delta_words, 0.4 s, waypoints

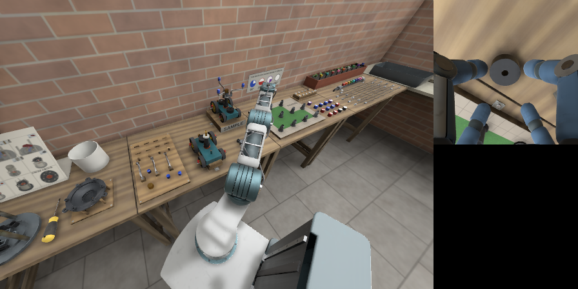R 289 626 788, 4 100 9, -37 -7 93, 68, tips 0 -44 157, 44 0 158, 0 43 157, -44 0 157. Base. Head -54 46. Camera 1557, 0 72 69, 100 0 0

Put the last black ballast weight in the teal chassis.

R right 3 down 61 away 5 tipaway 0 open 1t500499500i500500500m500500500r499500500 B500500500
